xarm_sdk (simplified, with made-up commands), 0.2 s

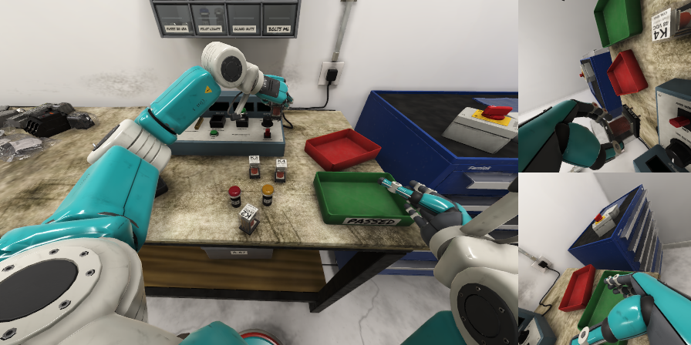R 358 -8 1046, 56 82 -14, 73 -56 -39, 63, tips 10 -8 81, 14 69 82, 3 70 83, -8 70 80, -19 69 68. L 462 265 1057, 70 31 -65, -41 91 0, 22, tips 9 -16 82, 15 -48 83, 4 -48 83, -6 -27 37, -14 -27 34. Camera 110 52 1226, 58 44 -69, 60 -80 0
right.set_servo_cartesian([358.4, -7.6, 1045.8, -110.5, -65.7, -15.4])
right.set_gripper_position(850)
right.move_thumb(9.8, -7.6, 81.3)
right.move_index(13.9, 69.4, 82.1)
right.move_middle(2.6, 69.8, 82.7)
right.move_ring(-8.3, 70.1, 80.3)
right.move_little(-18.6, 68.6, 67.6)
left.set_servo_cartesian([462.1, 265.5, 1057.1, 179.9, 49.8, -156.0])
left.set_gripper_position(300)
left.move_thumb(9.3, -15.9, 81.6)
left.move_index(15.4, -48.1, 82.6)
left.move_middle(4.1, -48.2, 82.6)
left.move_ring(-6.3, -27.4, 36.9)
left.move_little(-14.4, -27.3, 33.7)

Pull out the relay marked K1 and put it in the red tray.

right.set_servo_cartesian([358.1, -7.6, 1045.9, -110.3, -65.7, -15.5])
left.set_servo_cartesian([487.2, 217.3, 1042.3, 179.7, 50.2, -159.1])
left.set_gripper_position(94)
left.move_thumb(10.8, -36.0, 74.1)
left.move_index(14.8, -37.0, 80.0)
left.move_middle(3.4, -37.3, 78.5)
left.move_ring(-6.3, -27.6, 36.8)
left.move_little(-14.2, -27.3, 33.6)
